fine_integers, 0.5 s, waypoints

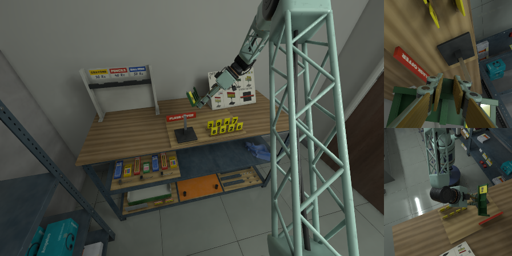R 885 -64 214, 8 67 -74, -87 41 28, 23. Base. Camera 63 190 710, 76 -18 -63, -23 -97 0
88464,-6387,21359,-12698,22494,8133,2289,0,0,0

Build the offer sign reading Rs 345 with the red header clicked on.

84828,1467,23821,-14967,15733,10025,0,9,-2,-1
